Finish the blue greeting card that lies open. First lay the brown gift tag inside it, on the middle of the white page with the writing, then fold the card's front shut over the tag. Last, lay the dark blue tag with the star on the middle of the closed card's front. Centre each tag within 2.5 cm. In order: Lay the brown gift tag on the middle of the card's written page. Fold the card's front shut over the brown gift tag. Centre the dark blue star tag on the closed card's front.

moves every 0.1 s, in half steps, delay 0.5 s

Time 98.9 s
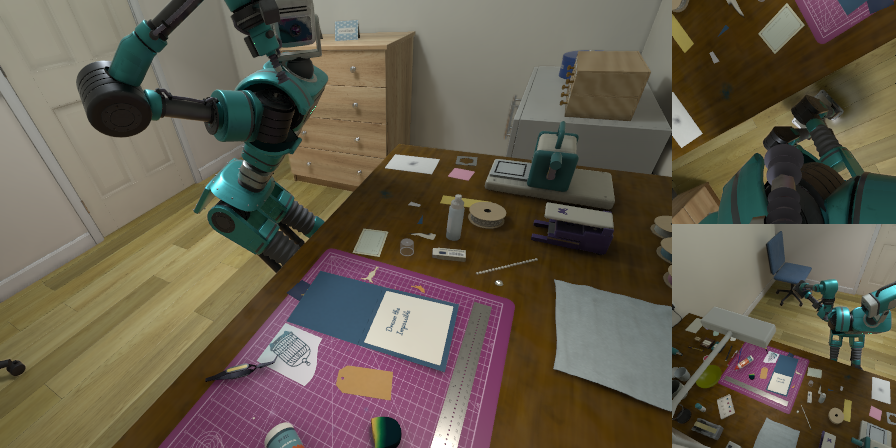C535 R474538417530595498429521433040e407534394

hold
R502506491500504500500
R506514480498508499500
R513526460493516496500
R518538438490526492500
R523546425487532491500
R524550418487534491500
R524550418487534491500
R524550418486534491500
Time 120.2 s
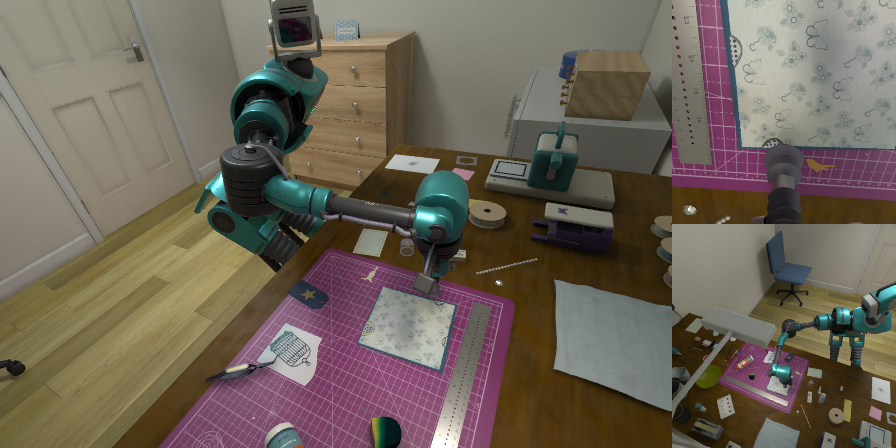C535 R531612352501600500402501519040e464561367

R405502523
R407502522
R409502522
R416502520
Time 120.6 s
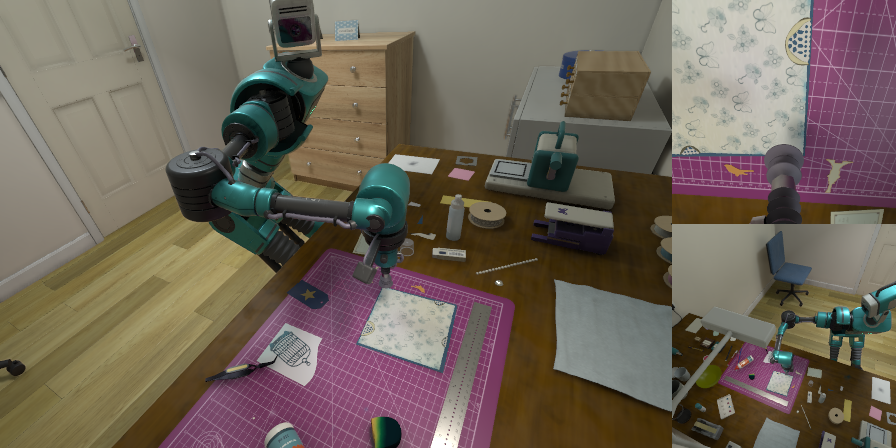C535 R510611357501600500402501519040e444562368

R438502515
R461502509
R481502505
R494500501
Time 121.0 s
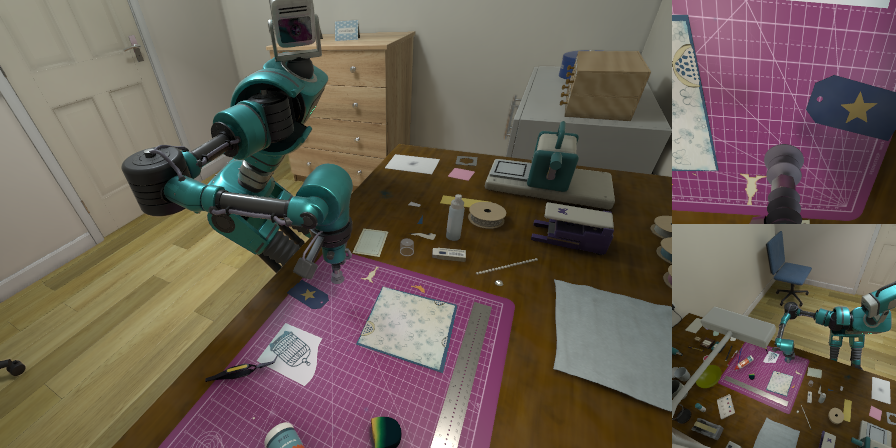C535 R489612362501600500402501519040e423563375

hold
hold
R500510500
R500524500
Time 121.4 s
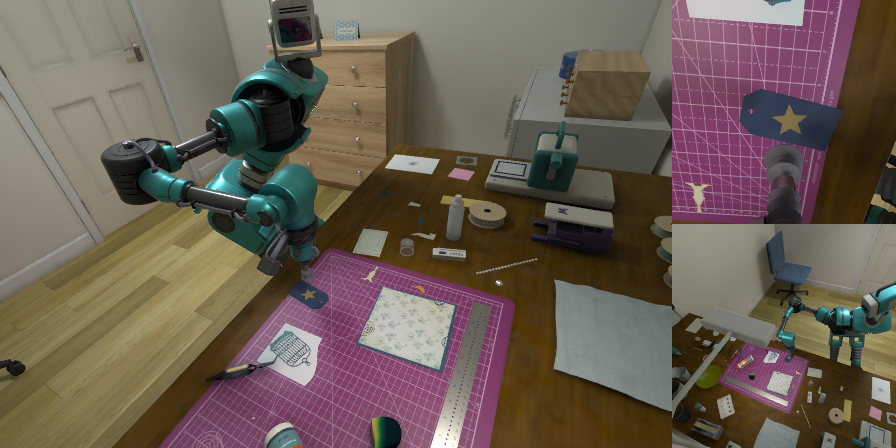C535 R478612365501600500402501519040e410561384

R500540498
R498550499
R498544500
R500530500e503508497
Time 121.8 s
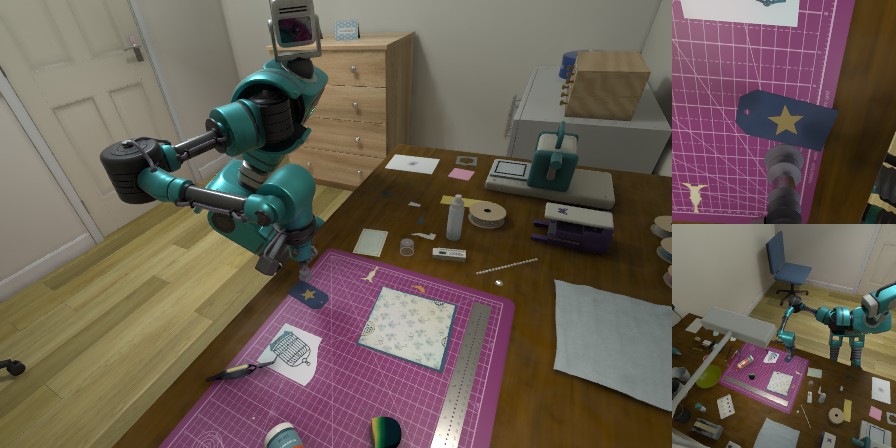C535 R477612365500600500402500519040e410561384

R500518500e500510500
R500510500
R500504500
R500502500500500500460
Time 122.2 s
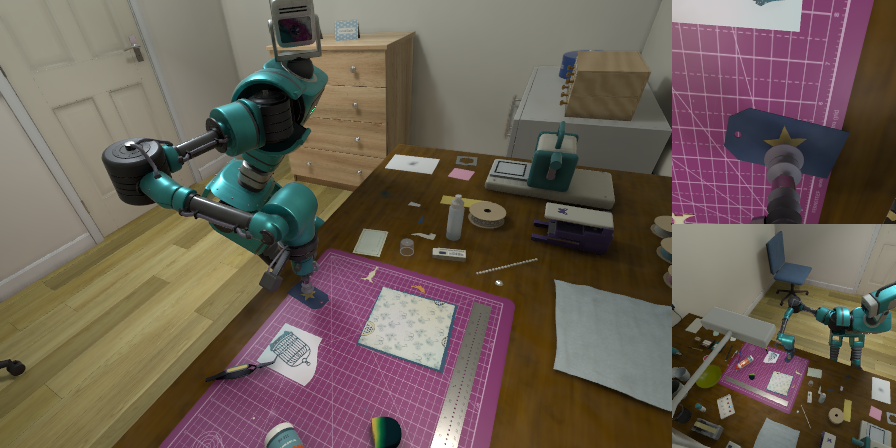C535 R477622365500600500402500519040e411561383

hold
hold
hold
hold
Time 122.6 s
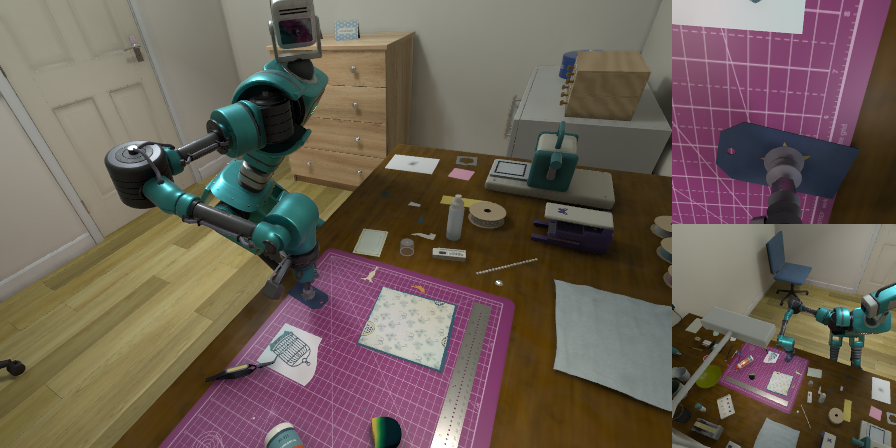C535 R477625365500600500402500519040e411563383

hold
hold
R500500500
R500496500
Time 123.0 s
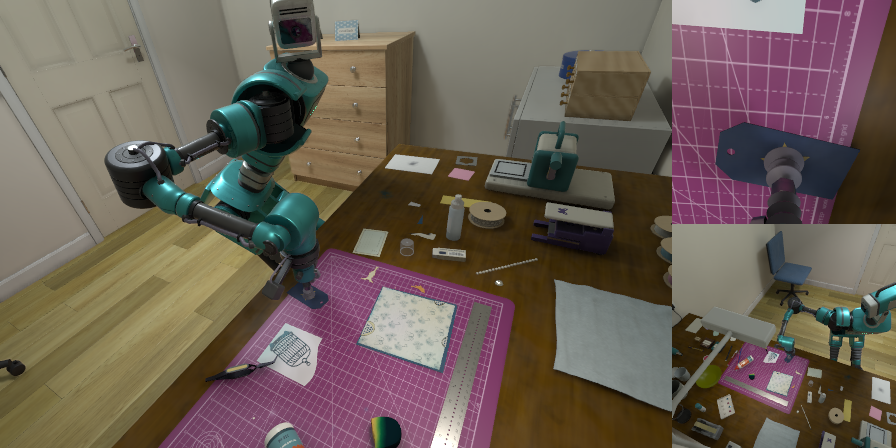C535 R477625365500600500402500519000e411563383

R500484500
R504470499
R520454491
R542448480
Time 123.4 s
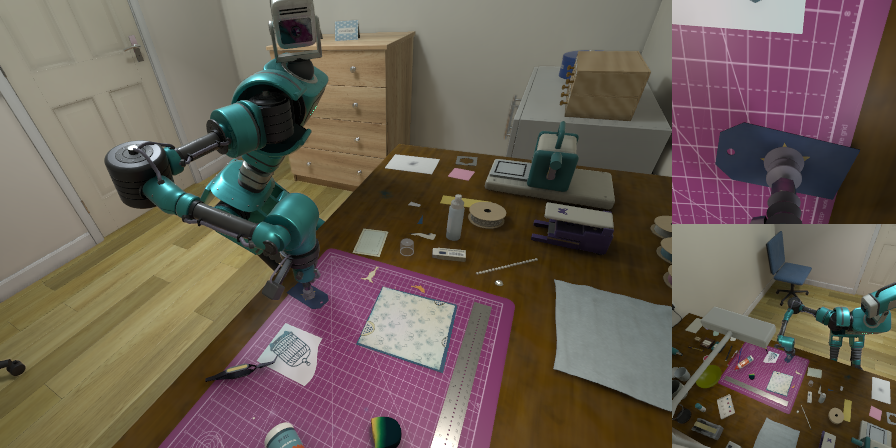C535 R477625365500600500402500519000e411563383

R564466468e560504459
R581488462e577506453
R589498458e586500455
R587500461e587502461
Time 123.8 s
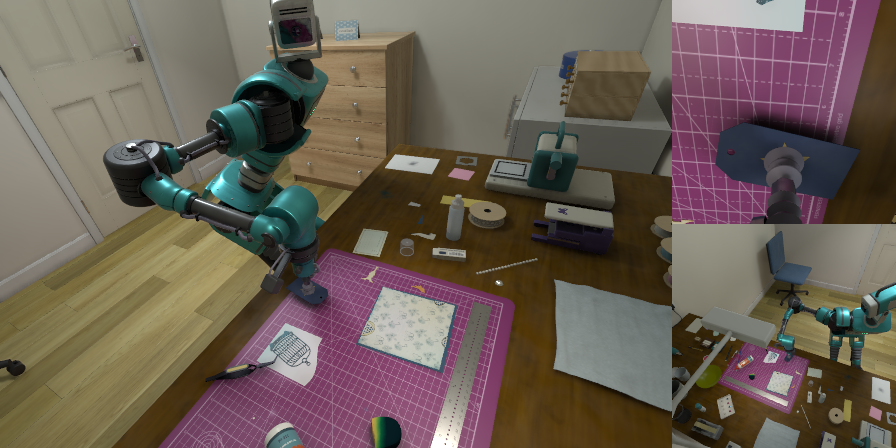C535 R477622365500600500402500519000e411562383

R587500461e589502469
R587502459
R585502459
R578504463
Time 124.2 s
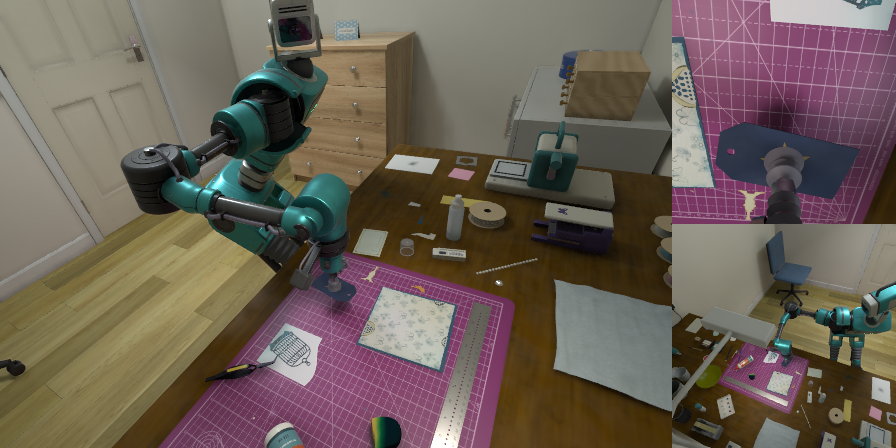C535 R493614357500600501402500519000e423562375

R552512475
R526520488
hold
R502504500
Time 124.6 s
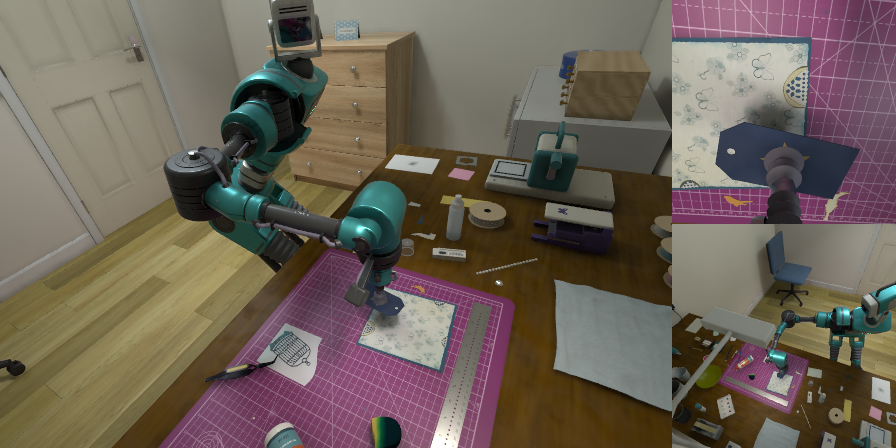C535 R512614348500600501402500519000e443562368

hold
hold
R496514499
R494526499
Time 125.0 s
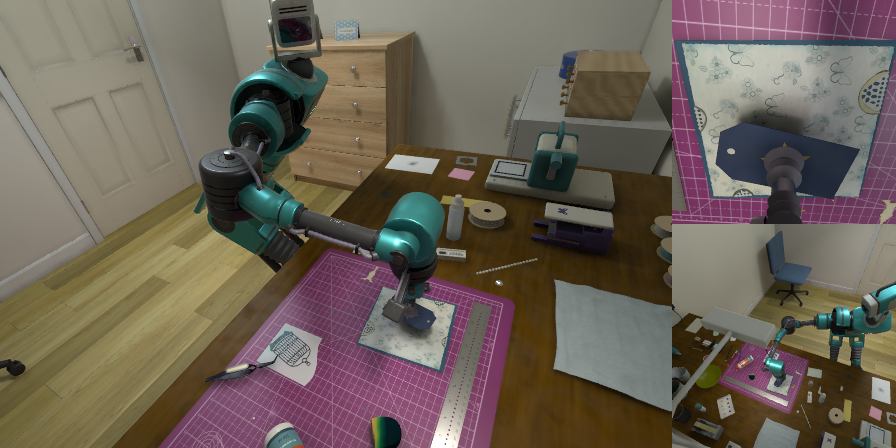C535 R522617344500600500402500519000e456562367

R496530501
R498528500
R500518500
R500510500500500500530
R500502500
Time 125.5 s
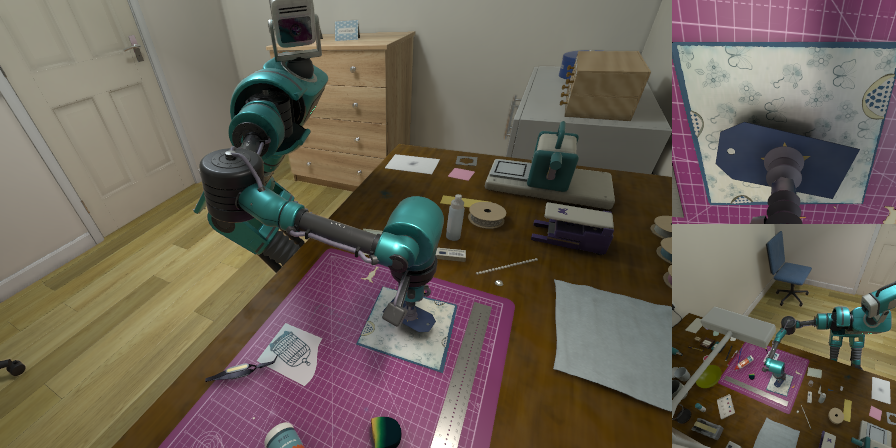C535 R521619344500600500402500519000e456563367

R500498500
hold
hold
hold
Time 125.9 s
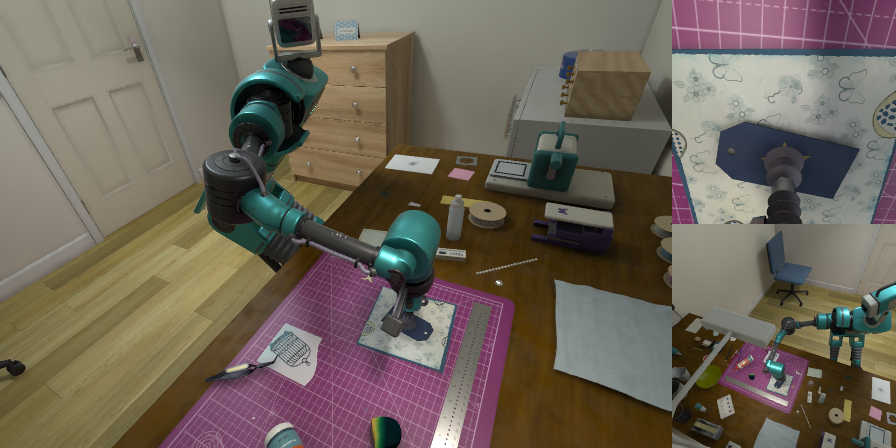C535 R521624344500600500402500519000e456564367

hold
hold
R500482500
R499462502498500499500
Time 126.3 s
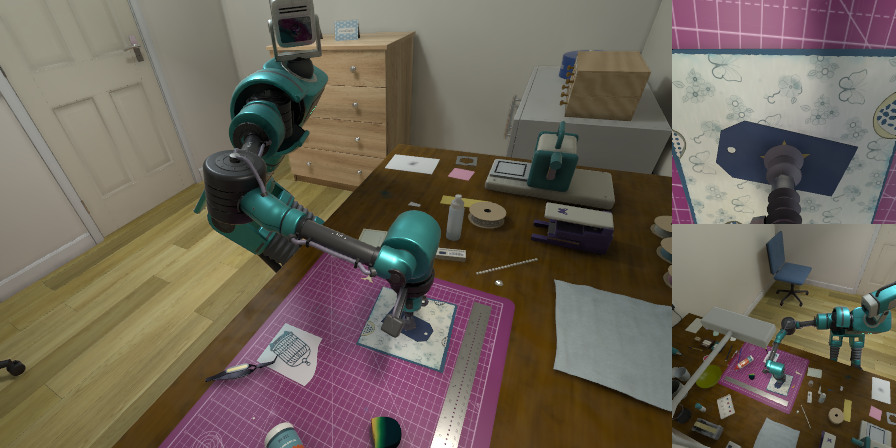C535 R521624344500600500402500519040e456564367

R494438510491500496500
R488420519484500492500
R480424529476500485500
R476436537471500480500
R476442539471500480500e435504513
R476446539471500482500e444508513
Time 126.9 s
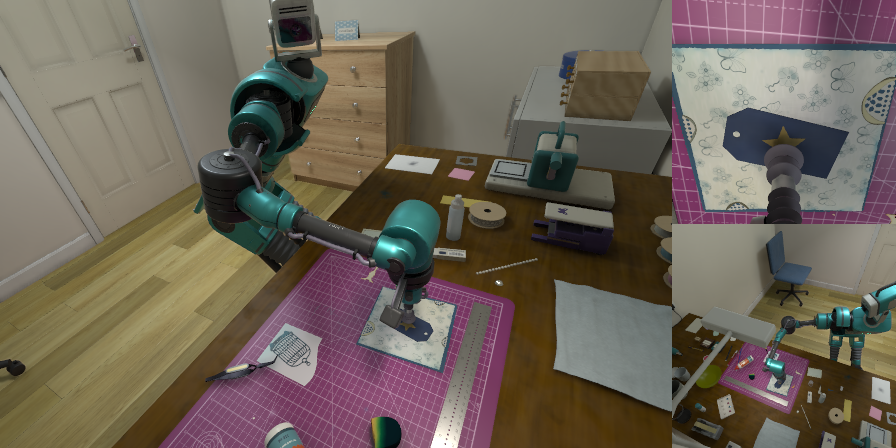C535 R521618344501600498402501519040e455563367

R476448539471500482500e450508514
R478452536473500482500e458506514
R484464526478500487500
R490476517486500493500
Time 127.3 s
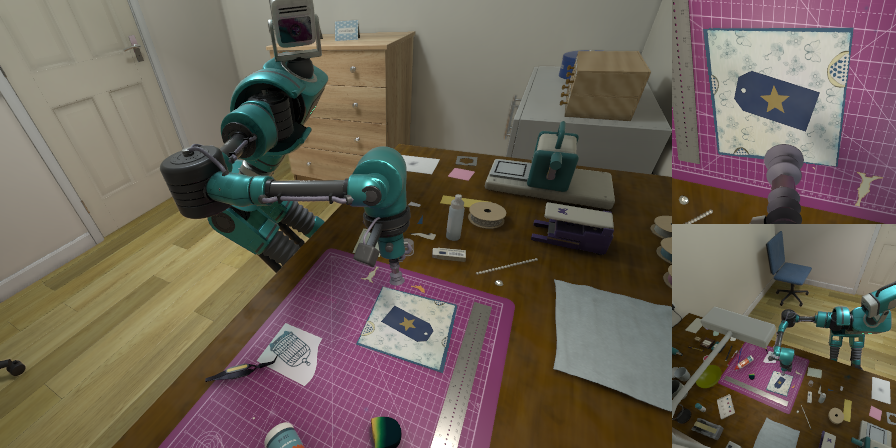C535 R517604350511598482403515518040e442561368

hold
R499498502500500498500
hold
hold
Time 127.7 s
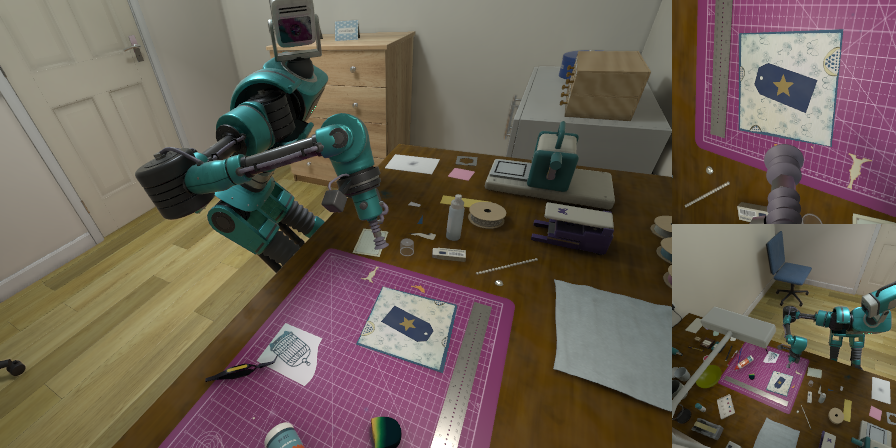C535 R511591359526587459407534512040e431563372

hold
hold
hold
hold
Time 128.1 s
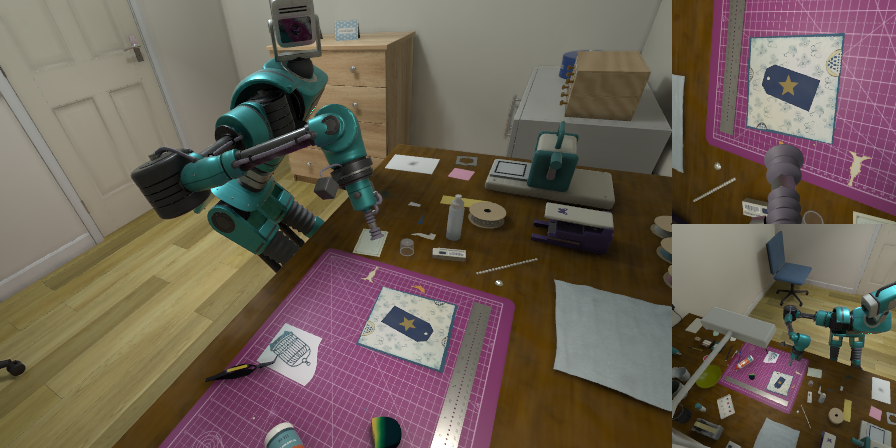C535 R510589361529585455408537511040e429563372

hold
hold
hold
hold
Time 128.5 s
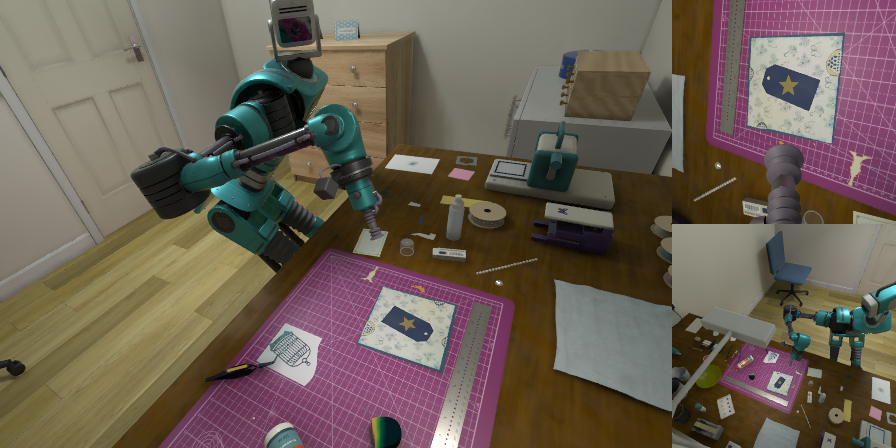C535 R510589361529585455408537511040e429563373

hold
hold
hold
hold
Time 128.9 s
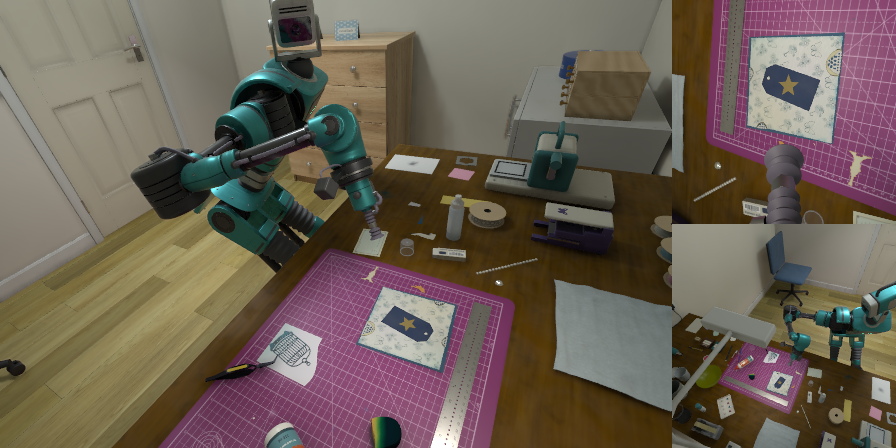C535 R510589361528585455408537511040e429563373

done
